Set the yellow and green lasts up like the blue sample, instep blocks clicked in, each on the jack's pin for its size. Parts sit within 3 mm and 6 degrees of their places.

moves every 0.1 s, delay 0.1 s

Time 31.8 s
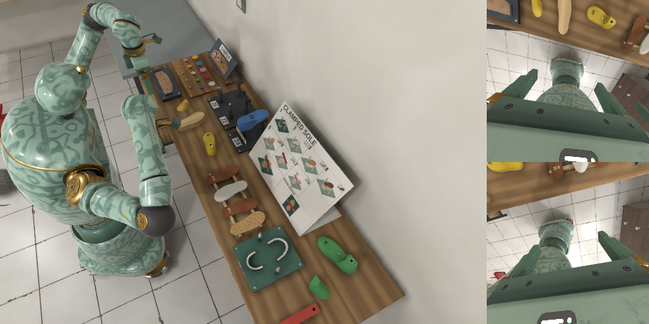C555 R430693391500600500545500411110e445669327 L410679463500600499546500411110e364646515

hold
L499499500 B501499501
B504497504
L500500500 B507495508
R500500500 B511492512
B515490516
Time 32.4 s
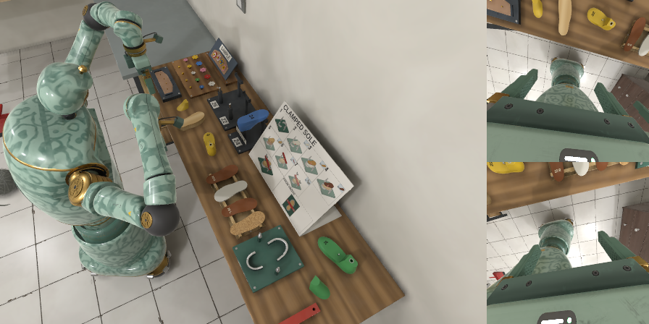C555 R432693392501600500546500411110e448669328 L411678464500600499547500412110e365646515

B518487520
B520485523
B522484525
B524484526
B525483526
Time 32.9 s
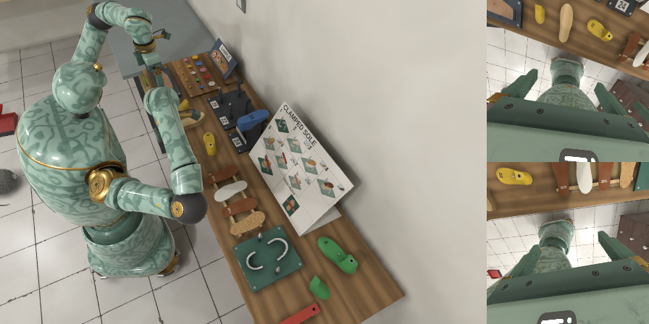C555 R446693399500600500553500415110e465669335 L419679469500600499554500416110e368646516

B525483527
B524483527
B523484526
B522485523
B520486521
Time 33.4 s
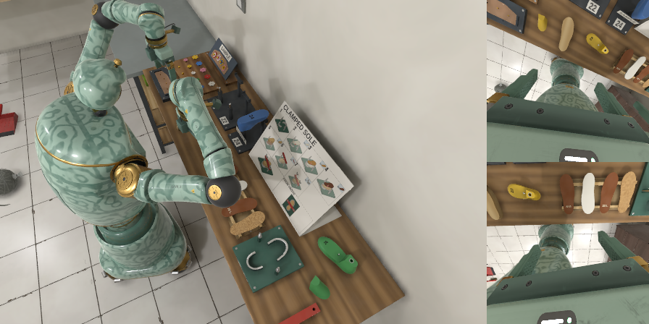C555 R461693408500600500561500421110e486669347 L427679476500600499562500421110e372646518

B517488518
R499499499 L499499499 B513490515
B509493511
B506496507
hold
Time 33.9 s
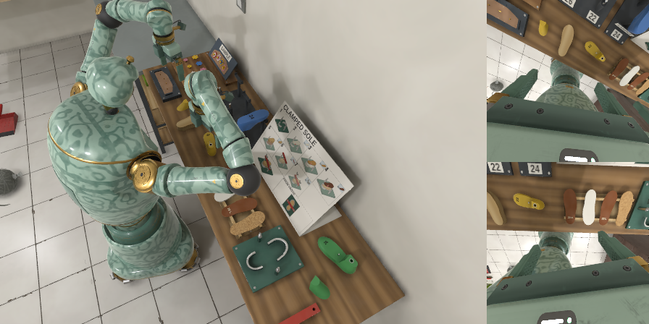C555 R469693414500600500565500424110e499669355 L432679480500600499566500425110e375646519

hold
hold
hold
hold
L499501501500498500500
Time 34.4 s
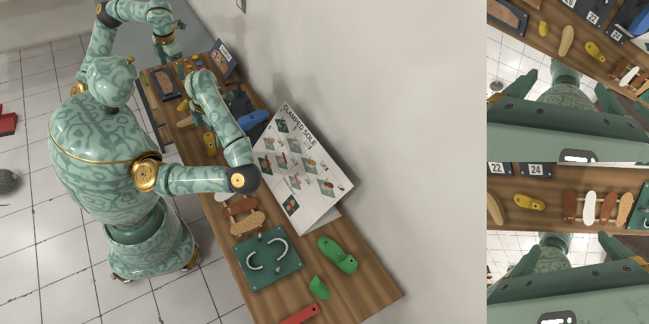C555 R469693415500600500566500425110e500669356 L432679480500600499566500425110e375646519

L498508505500489500500
L497517510500477500460
L497525514500468500460
L496528516500463500460
L496530517500461500488
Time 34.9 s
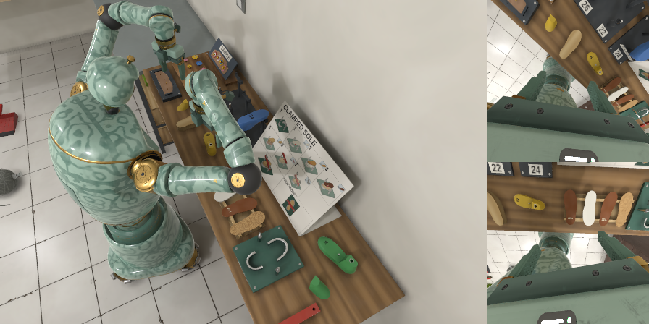C555 R470693415500600500566500425110e500669356 L431687485500600499588500453070e374650523

L496530517500461500500
L496530517500461500500
L495530517500460500500
L495530518500460500500
L496530517500460500500
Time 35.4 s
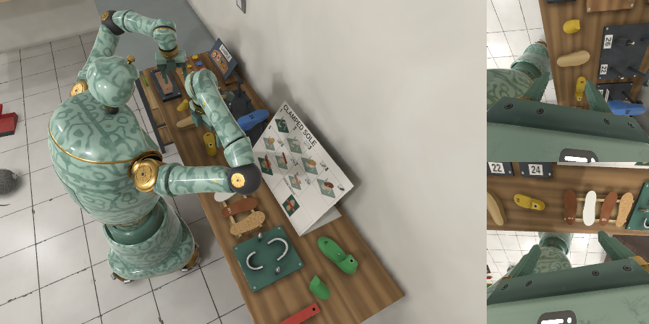C555 R470693415500600500566500425110e500669356 L429703494500600499597501523069e370661532

L496530517500461500500
L496529517501461500500
L496529517501460500500
L496530517500460500500
L496530517500461500500
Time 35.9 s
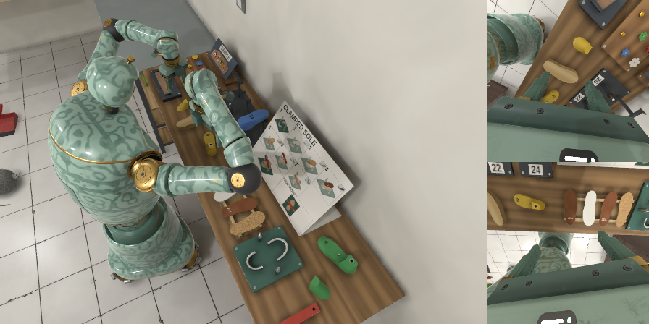C555 R469693415500600500566500425110e500669356 L428717503500600500563500577069e365673538

L495530518500461500500
L496529517501460500500
L496529517501460500500
L496529517500461500500
L496529516500463500500
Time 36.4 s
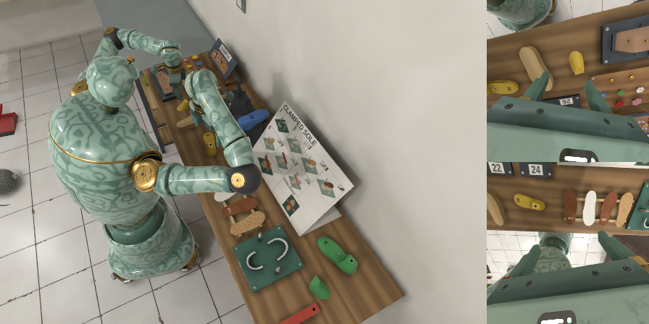C555 R470693415500600500566500425110e500669356 L426735513500600500489500599069e360685542

L496525514501468500500
L497519512501474500500
L498510507500485499500
L499504502500494499500
hold
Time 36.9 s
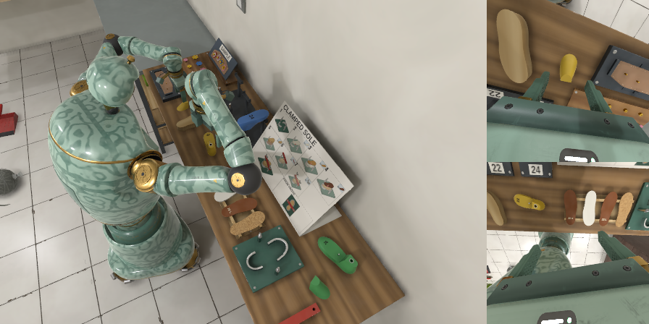C555 R469693415500600500566500425110e500669356 L424745519500600500447500585069e356693543

L500499499
hold
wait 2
L500498499
hold
hold
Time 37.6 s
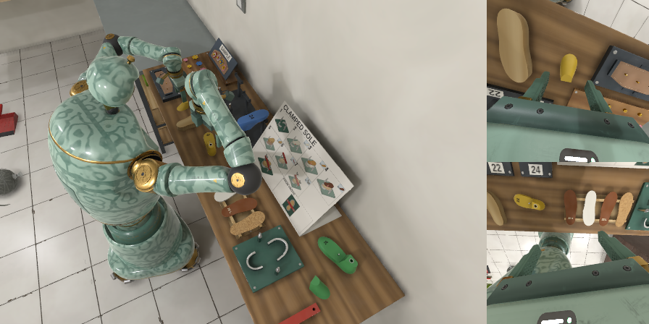C555 R469693415500600500566500425110e500669356 L424745519500600500447500585069e356693543

L499500500
hold
L500507500
L501520501500500501500
L502529502
L501530501
L500524500
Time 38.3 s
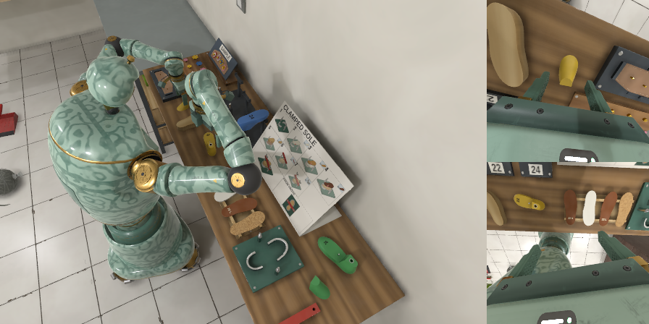C555 R469693415500600500566500425110e500669356 L425752519499600500446500584069e357697543

L500518499
L500511499
hold
hold
hold
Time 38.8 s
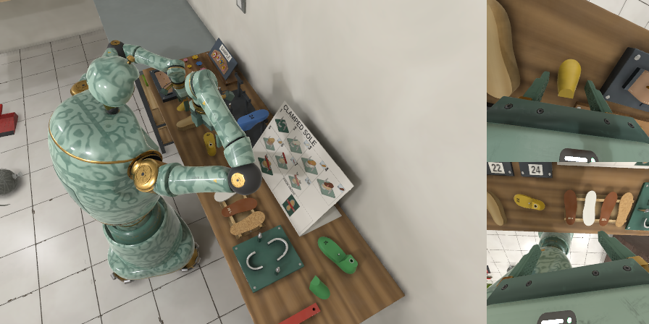C555 R470693415500600500566500425110e500669356 L425761519499600500447499585069e357701543

L499500500499499500460
L500500500499499500460
L500500500500500500460
L500499500500501500462
L499499499500500500500
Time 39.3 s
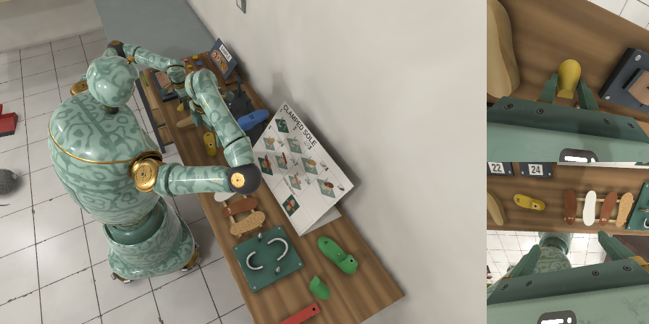C555 R469693415500600500566500425110e500669356 L425761520499600499446500584037e357701543

hold
hold
hold
L500482497500503500500
L500464490500508500500
L501457474500519500500
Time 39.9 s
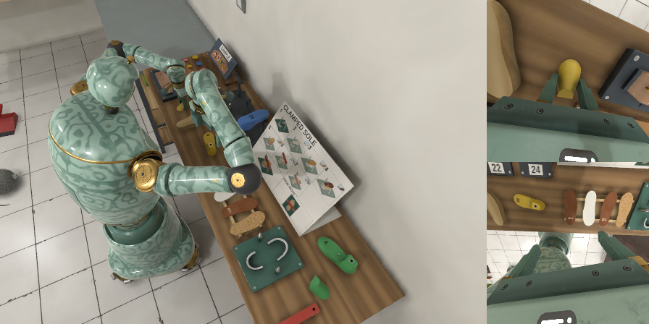C555 R470693415500600500566500425110e500669356 L425758519499600499447500585037e357700543

L501460459500530500500
L503465450500536500500
L505469447500538500500
L509476445500539500500
L514482445499539500500
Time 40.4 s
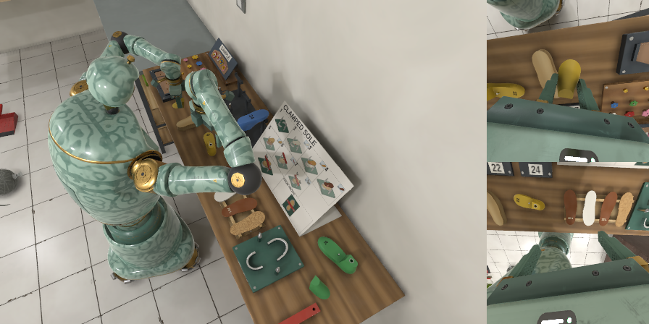C555 R469693415500600500566500425110e500669356 L427739499500600500496499600037e368688541

L520490444499539500500
L526496445499539500500
L532503448499539500500
L536508455499539499500
L541514464499538499500
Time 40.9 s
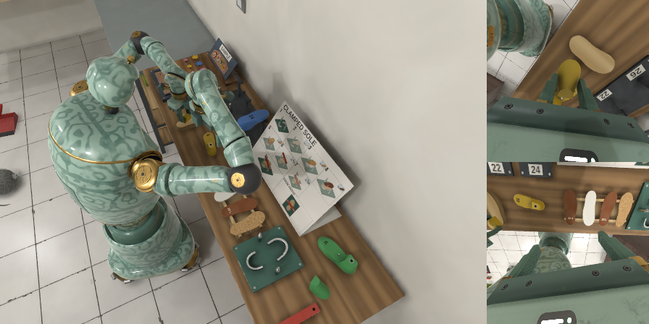C555 R469693415500600500566500425110e500669356 L438734471499600501562500578037e394681528

L544517473499537499500
L542519482500532499500
L536517489500526498500
L522511494500515498500
hold
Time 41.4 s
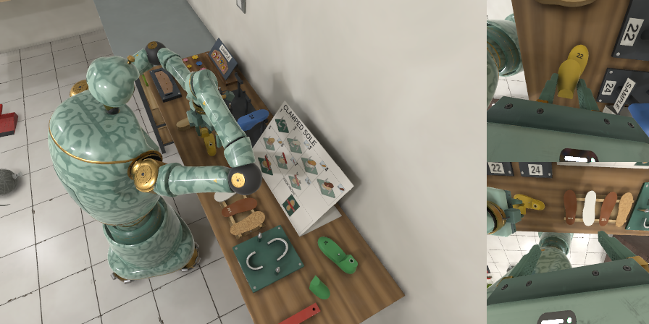C555 R470693415500600500566500425110e500669356 L459742458499600501596501528037e411682512

hold
hold
hold
hold
L500500501
hold
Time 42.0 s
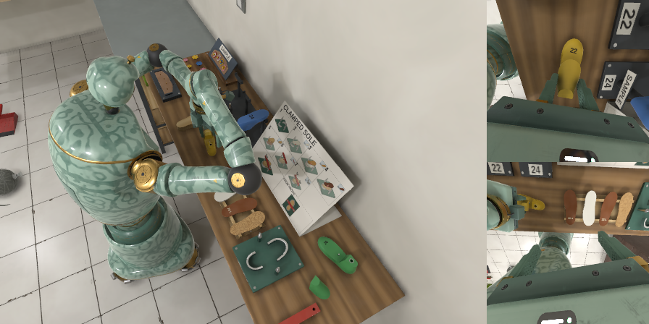C555 R470693415500600500566500425110e500669356 L461744457500600501597500524037e412683511

L500500500
hold
hold
L500510500
L501519500499499500500
L501520500e502517501
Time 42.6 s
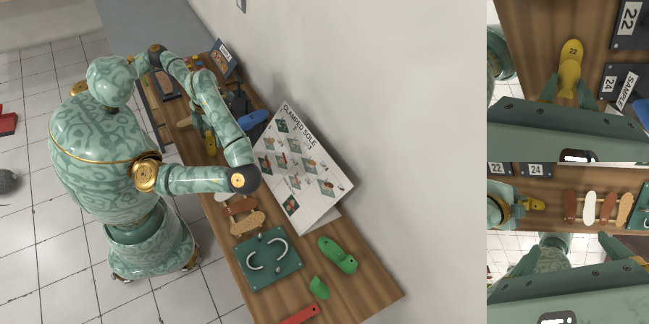C555 R469693415500600500566500425110e500669356 L461747457500600500597500524037e412684511

L501514499e502513500
L500507499
L499502499
hold
hold
hold
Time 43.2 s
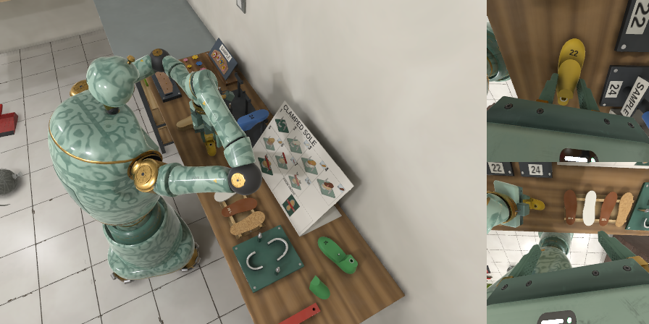C555 R470693415500600500566500425110e500669356 L462752457500600500597500525037e413689511

hold
L500500500
L500502500
L500504500501500501500
L500505500
L500505500500500500500
L499505500
L499505500
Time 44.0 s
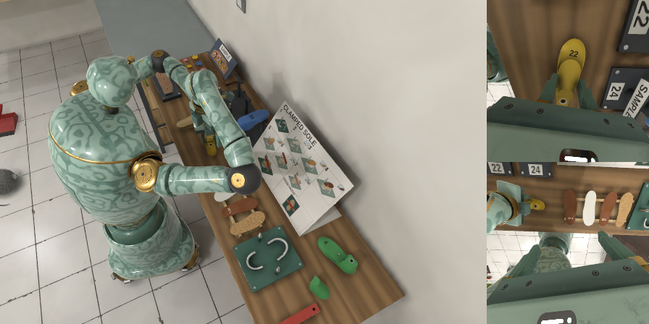C555 R470693415500600500566500425110e500669356 L462754457499600500597501525037e413690510

L500505500
L500506500
L500509500
L500511500
L500514500
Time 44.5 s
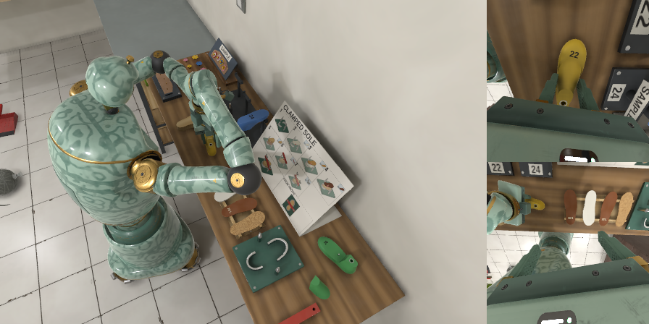C555 R469693415501600500566500425110e500669356 L462755457500600500597500525037e413691510

L499515500
L499518500
L501501500
hold
hold
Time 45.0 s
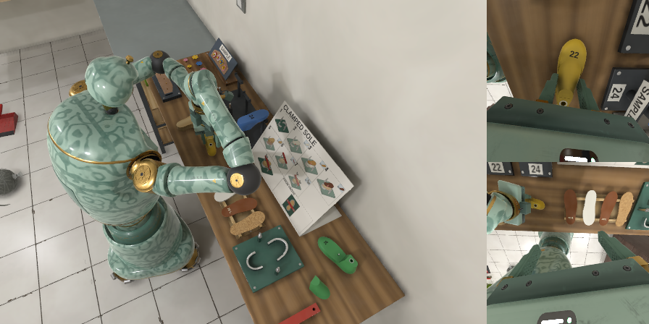C555 R469693415500600500566500425110e500669356 L462755457500600500597500525037e413691510

hold
hold
L499500500
hold
R497501506502502503500 L498488501499500499500
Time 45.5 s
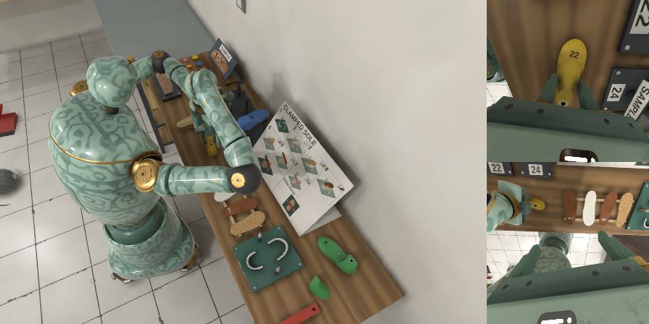C555 R470693415500600500566500425110e500669356 L462755457500600500597500525037e413691510

R492501516504505509460 L497470502497500497500
R488501525506508514460 L495462507492501491500
R486501530508510516463 L491467513486503484500
R485502533509510517500 L488475518482503480500
R485501535509511518500 L488479519480503479500
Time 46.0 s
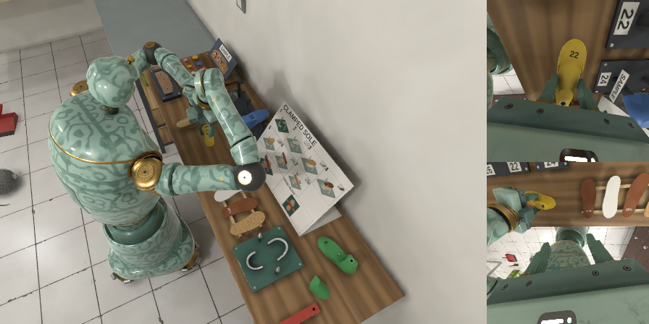C555 R465694426481598511554520418069e503675362 L459741461517598486596487523037e404688521

R485501535510511519500 L488479518480503478500
R485500534510511519500 L488479518481504478500
R485500534510511518500 L487478518481504478500
R486499535510511518500 L487477519481503479500
R486499536510511519500 L487477520481503479500
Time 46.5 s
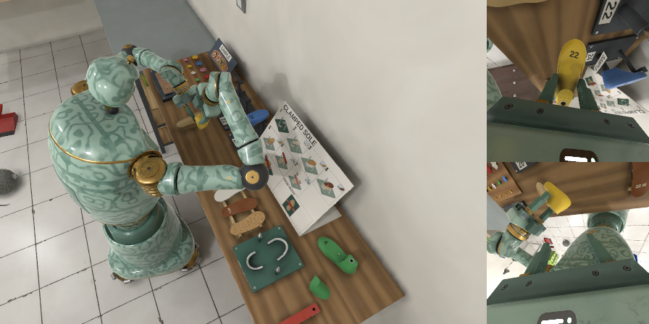C555 R457694444455583532526547416069e507688370 L453731472550573454586458527037e373704540

R487499535510511519500 L487477520481503478500
R487499535510511519500 L486477520480503478500
R487498535510511519500 L486476520480503478500
R488499535509511518500 L486476521480503478500
R488499534509511518500 L486476522481503478500
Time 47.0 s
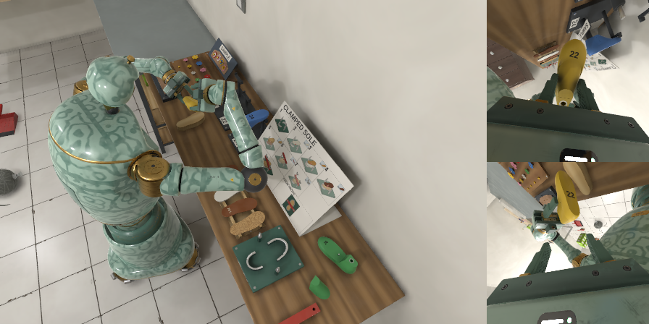C555 R450693463439557555491564424069e507703377 L445718482568529432567438541037e343719540

R488499534509511517500 L486476522481503478500
R487500533509510516500 L485476522481504479500
R485502531507507512500 L486478520482504480500
R483505527504504507500 L487480517484503483500
R487505519502503503500 L491486511489502488500
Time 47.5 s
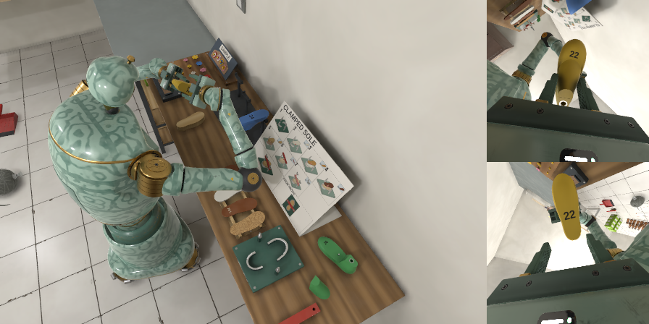C555 R444694479436533570463566435069e504717385 L438708493566485427547432557037e332736531

R493503508 L496493505494501494500
hold
hold
hold
R498500501
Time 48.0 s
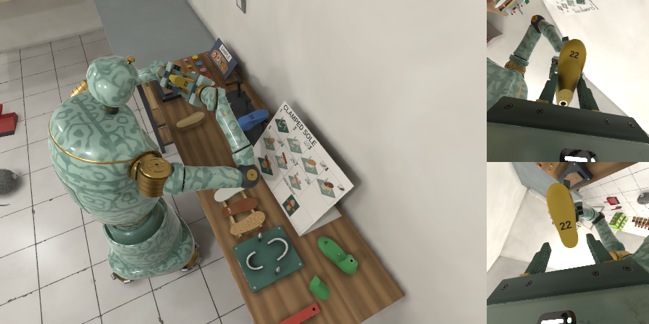C555 R440695484437530572459566437069e502719390 L436704496563470428541434563037e332742527

R492503507501499499500
R486507514
R483508517
R485507517
R488504513
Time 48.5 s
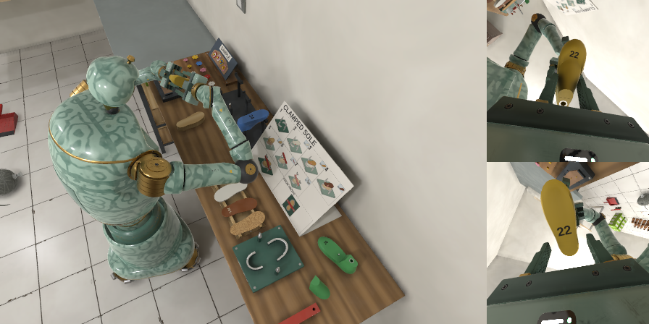C555 R435698490437530572460567437069e501720395 L436704496563470428541434563037e332742527

R491503509
R495502505
hold
hold
R500499499501500500460
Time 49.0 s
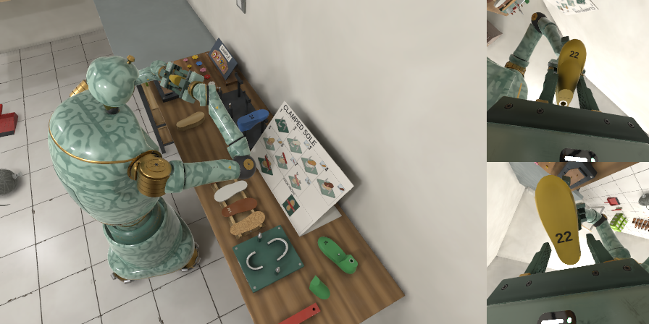C555 R432700494437530572460567437069e499721400 L436704496563470428541434563037e332742527

R499499499501500500460
R499499499500500500460
R499499499500500500490
R500499500500500500490
R500500500500500500490
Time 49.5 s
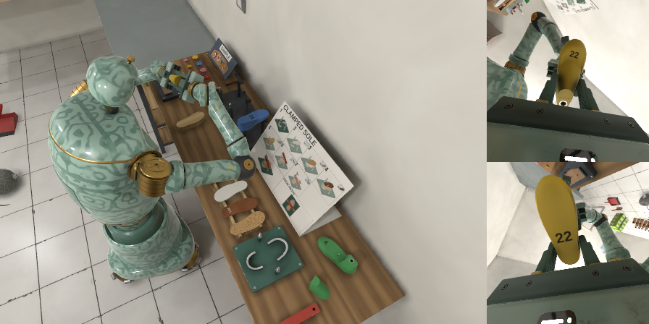C555 R431700493437529572460567438042e499721400 L436704496563470428541434563037e332742527

hold
hold
R499499499
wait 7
L500499499500500500531
hold
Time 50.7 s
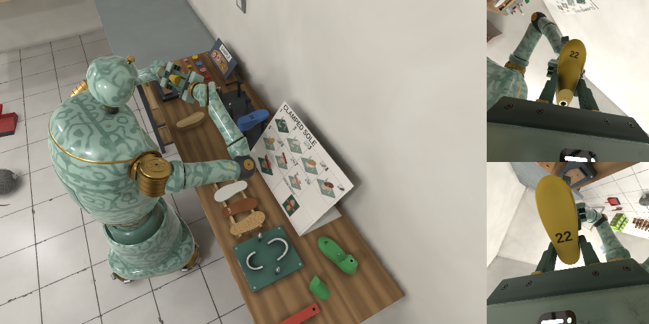C555 R431700493437530572460567438042e499721400 L436704496563470428541434563038e332742527

hold
L499500500
R507499497498499497500 L494502506
R520499492495497493500 L485507516
R531502492491494487500 L479509523
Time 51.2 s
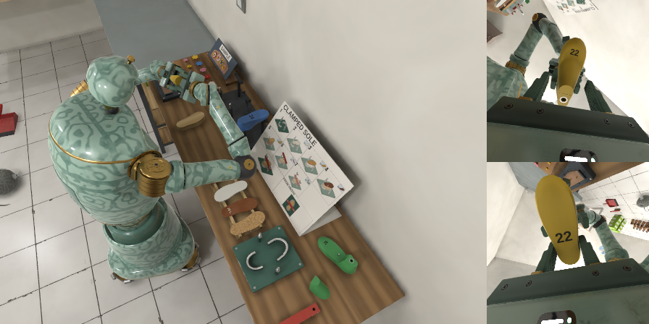C555 R434700493437533571463567436042e499720400 L434705498563470428541434563068e331742527

R535508499488491481500 L478510525
R537511505485490477500 L483507519
R539512507484490476500 L492503510
R540511506484490475500 L498500502
R541511506484490475500
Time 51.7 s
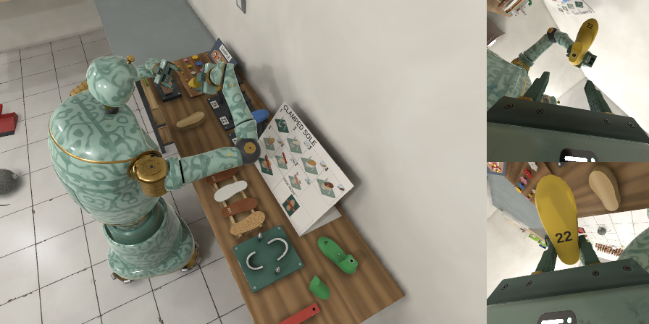C555 R453704494446569549498556418042e502699402 L426709507563470428541434563068e324740526

R541511507484490475500
R541511507484490475500
R542511506484490475500
R542510506484490476500
R540509506485491477500
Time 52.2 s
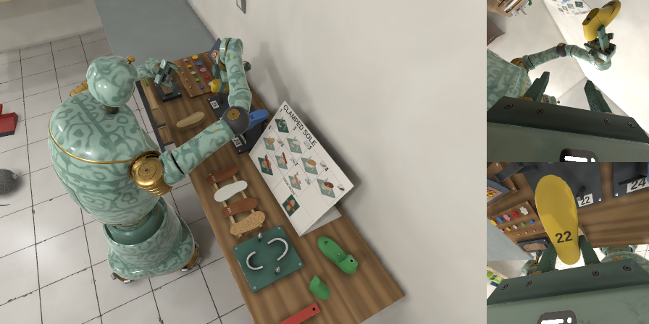C555 R473709497473594520529528409042e493676415 L426709507563470428541434563068e324740526

R534507505487492480500
R524504503491494485500
hold
R503500500
hold
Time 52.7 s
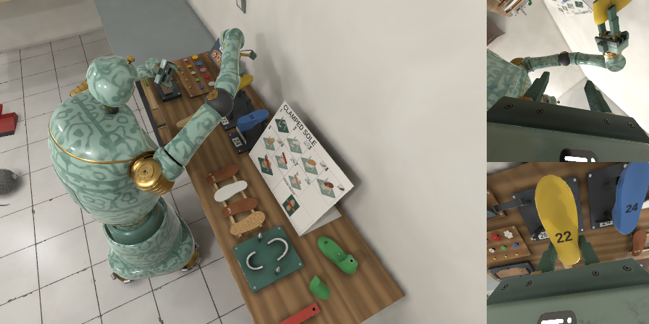C555 R487712499499600500544500410042e479669428 L426709507563470428541434563068e324740526

R500500500
R498507499500500499500
R497520498
R496527497500500499500
R496527497501500499500
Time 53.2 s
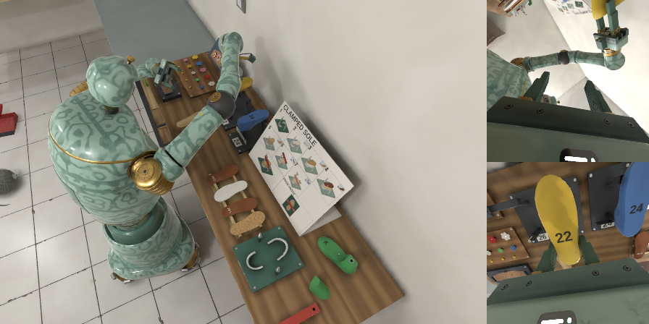C555 R487717498501600500544500410042e481671427 L426709507563470428541434563068e324740526

R497521498501500499500
R498516499
R499510499
hold
hold
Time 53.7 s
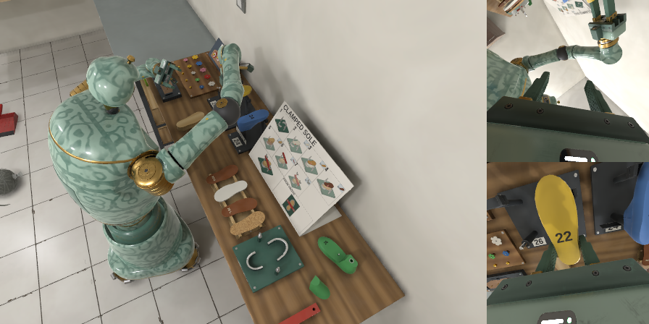C555 R486727498502600500544500410042e485676425 L426709507563470428541434563068e324740526

hold
R499499500
hold
R500500500
R500502500
R500504499
R499505499
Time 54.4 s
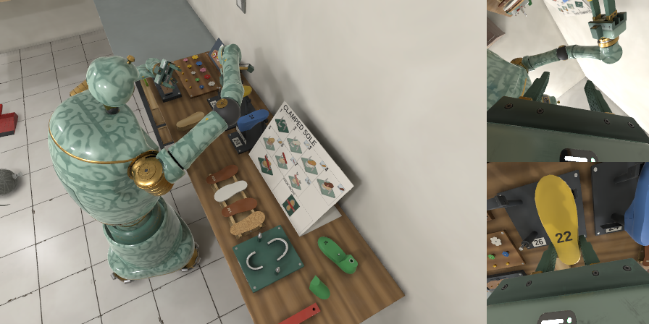C555 R486728498502600501544500410042e485677425 L426709507563470428541434563068e324740526

R499505499
R499504500
R500504500
R500505499
R500505499
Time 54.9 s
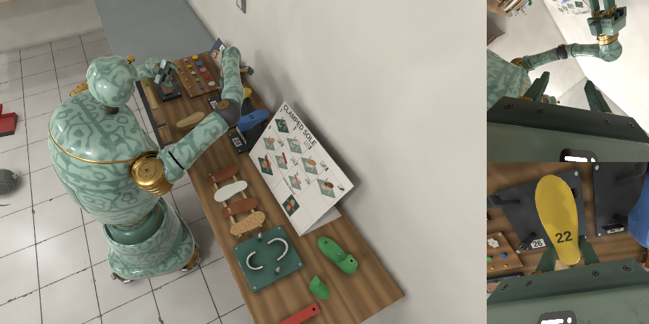C555 R486731498502600500544500410042e485678425 L426709507563470428541434563068e324740526

R500505499
R499504500500501500500
R499505500
R499505500
R500505499
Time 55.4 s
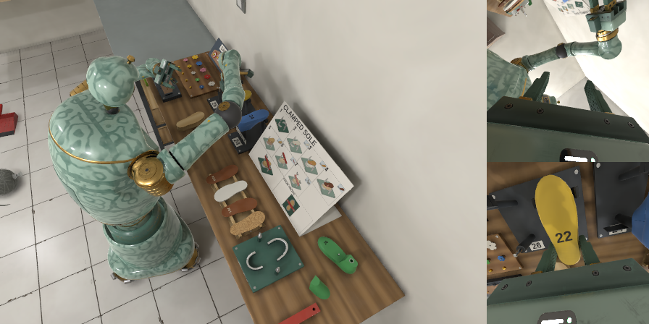C555 R486734498502600500543500410042e486680425 L426709507563470428541434563068e324740526

R500505499
R500508499
R500500500
hold
hold
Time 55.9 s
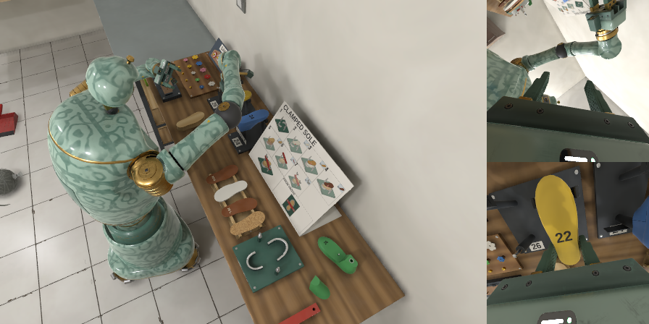C555 R486734498502600501543500410042e486680425 L426709507563470428541434563068e324740526

hold
hold
hold
R499500499500500500527
hold
hold
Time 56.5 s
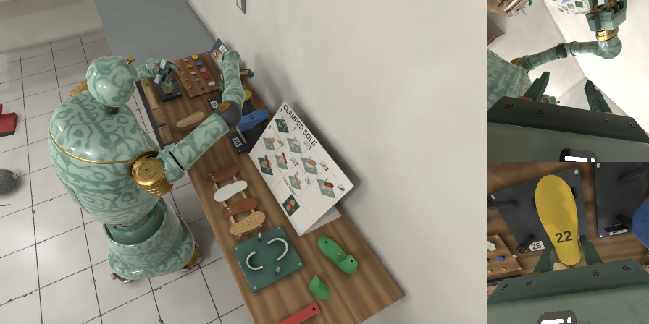C555 R486734498502600500543500410062e486680425 L426709507563470428541434563068e324740526

hold
R500489499
R501471498
R503456490500502500500
R506451476500506500500
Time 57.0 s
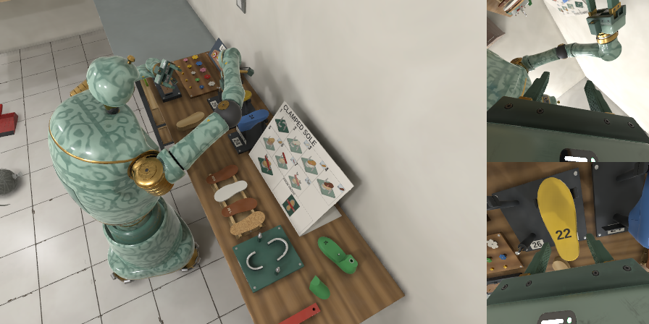C555 R486729498502600500543500410069e486677425 L426709507563470428541434563068e324740526

R510457460500510500491
R513468448500512500500
R515481441500513500500
R515491437499514500500
R516498436499514500500
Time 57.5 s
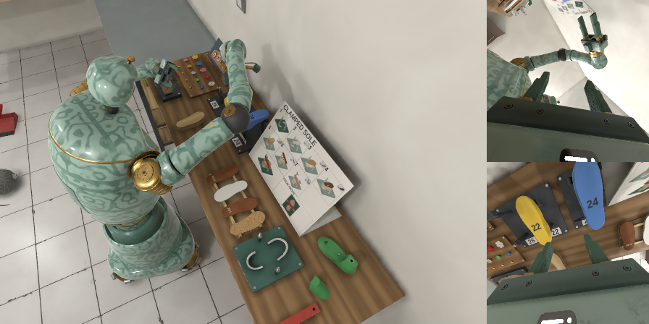C555 R492710477502600501527501404060e494665404 L426709507563470428541434563068e324740526

R516502436499514501500
R515508437499513501500
R514515439499513501500
R512520446499513500500
R510522456499511500500
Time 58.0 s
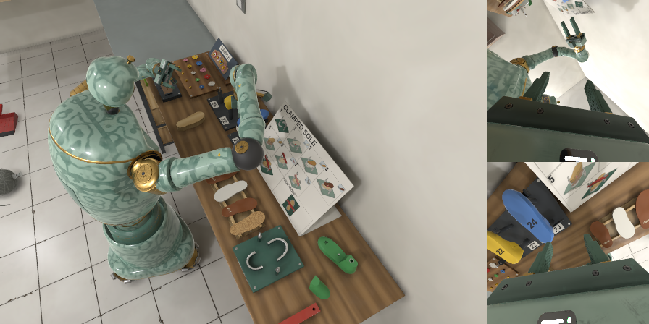C555 R501713445501600501504501400060e502669372 L426709507563470428541434563068e324740526

R507518470499507500500
R503509486
R500502497499501500500
hold
hold
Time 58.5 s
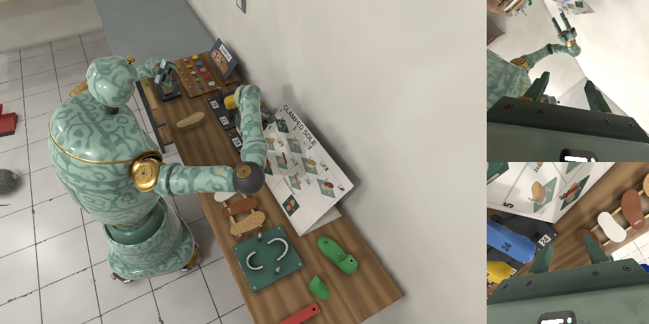C555 R504720432502600500493500400060e502674360 L426709507563470428541434563068e324740526

B500497499
B499490498
B497478496
B496467493
B495457490
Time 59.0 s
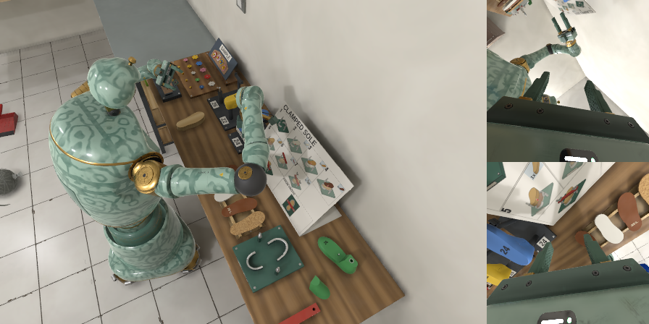C555 R506720428502600500492500400060e505674356 L429709504562470428541434563068e327740522

B494450489
B494445488
B493443488
B493443487
B493446488
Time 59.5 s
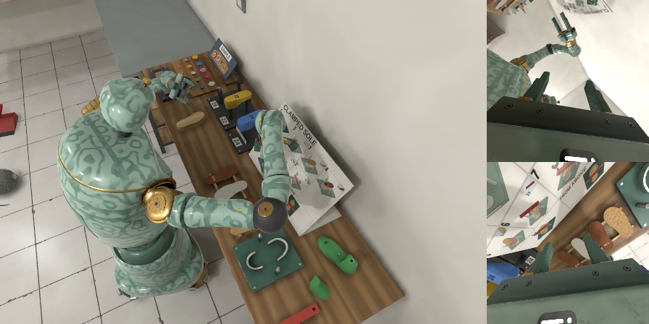C555 R520720404502600500488500401060e517674328 L446709482560470425543434561068e347740502

B495452489
B495460491
B496469493
B498480496
B500491498
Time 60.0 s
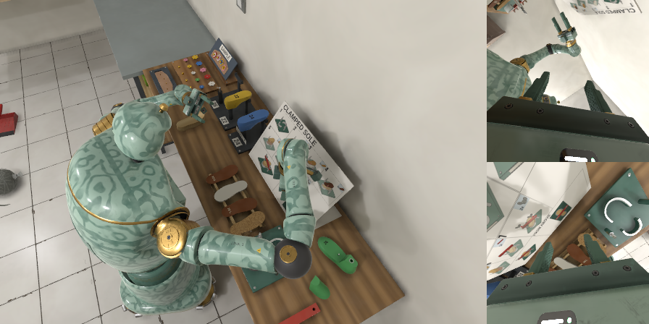C555 R535720375501600500484500401060e528674303 L464709456557470423546434559068e363740483

hold
hold
R499499499
hold
hold
